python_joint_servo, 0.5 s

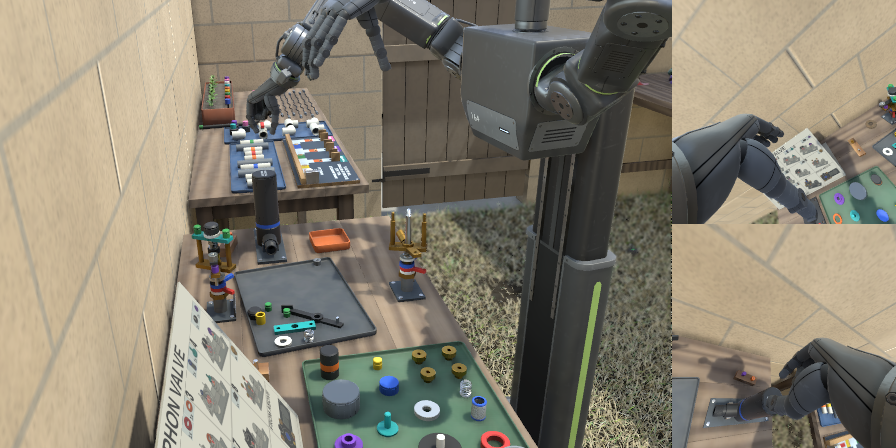R joints 131 33 -136 105 81 -70 105, 560 -215 1172, -1 0 -100, 78 -62 0, 15, tips 13 20 105, 13 59 105, 5 36 63, -8 34 56, -18 33 50. L joints 152 53 -130 85 108 -73 24, 542 340 1389, 0 0 -100, -100 0 0, 81, tips 13 10 103, 18 -89 104, 3 -90 105, -11 -90 102, -24 -88 86. Torso joints 836. Base. Camera 785 1095 1522, -26 -88 -40, -96 29 -3
right.servo_j([2.294, 0.571, -2.371, 1.831, 1.418, -1.227, 1.835])
right.gripper.move(0.015)
right.move_thumb(0.013, 0.020, 0.105)
right.move_index(0.013, 0.059, 0.105)
right.move_middle(0.005, 0.036, 0.063)
right.move_ring(-0.008, 0.034, 0.056)
right.move_little(-0.018, 0.033, 0.050)
left.servo_j([2.660, 0.918, -2.274, 1.478, 1.879, -1.268, 0.418])
left.gripper.move(0.081)
left.move_thumb(0.013, 0.010, 0.103)
left.move_index(0.018, -0.089, 0.104)
left.move_middle(0.003, -0.090, 0.105)
left.move_ring(-0.011, -0.090, 0.102)
left.move_little(-0.024, -0.088, 0.086)
torso.move(0.836)
base.move(0.000, 0.000, 0.000)

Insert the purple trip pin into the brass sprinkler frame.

right.servo_j([1.877, 0.505, -2.358, 1.471, 1.236, -1.167, 1.796])
right.move_middle(0.005, 0.036, 0.062)
right.move_ring(-0.008, 0.033, 0.056)
left.servo_j([2.662, 0.920, -2.275, 1.482, 1.878, -1.268, 0.420])
